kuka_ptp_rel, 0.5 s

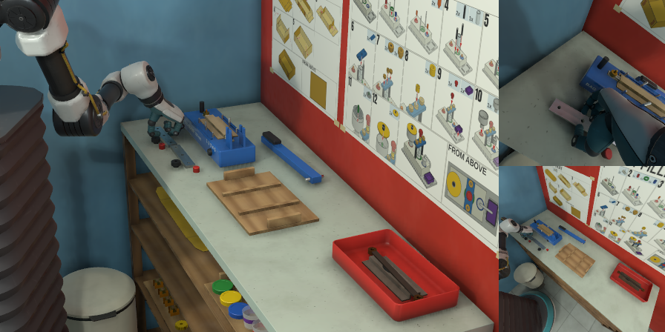R joints 22 4 68 -18 -68 64, 546 -314 0, 6 20 -98, 53 -84 -14, 11, tips 18 28 107, 19 64 109, 6 43 67, -9 40 59, -21 40 53. Torso joints 431. Base. Camera -1464 -777 859, 90 10 -42, 11 -99 0

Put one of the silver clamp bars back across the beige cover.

PTP_REL {A1 0.17, A2 0.99, A3 7.90, A4 1.80, A5 -7.62, A6 -2.78}
GRIP(0.0)
SET_middle({middle_x 0.0, middle_y 1.1, middle_z -3.4})
SET_ring({ring_x -0.9, ring_y 0.8, ring_z -1.4})
SET_little({little_x -0.3, little_y 0.8, little_z -1.3})
